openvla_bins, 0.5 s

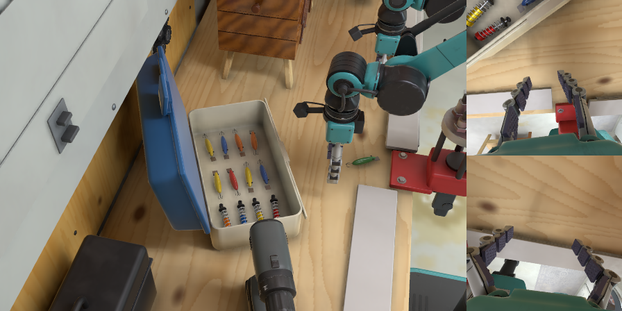R 370 -194 1410, 2 66 75, 24 -74 63, 116. L 217 20 1201, 4 66 75, 11 -75 65, 58. Camera 1004, -2 -66 -75

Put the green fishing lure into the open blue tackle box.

128 128 128 128 128 128 255 181 103 164 128 92 73 122
